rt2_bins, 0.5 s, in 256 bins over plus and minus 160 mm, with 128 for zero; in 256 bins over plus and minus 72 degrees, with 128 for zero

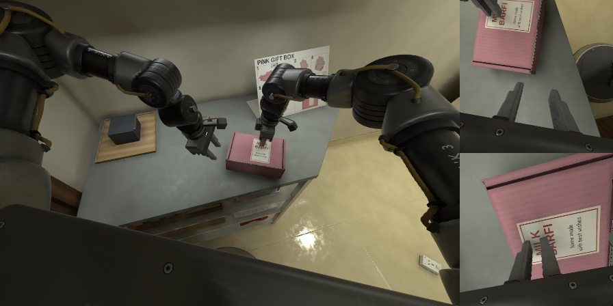R 599 -29 93, 2 5 -100, -100 0 -2, 14. L 458 136 171, 17 -34 -93, -98 7 -20, 40. Base. Head 11 54. Camera 120 15 651, 57 12 -81, 20 -98 0

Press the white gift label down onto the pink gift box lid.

0 97 128 134 128 128 128 234 128 129 128 128 128 128 161 128 128 128 128 128
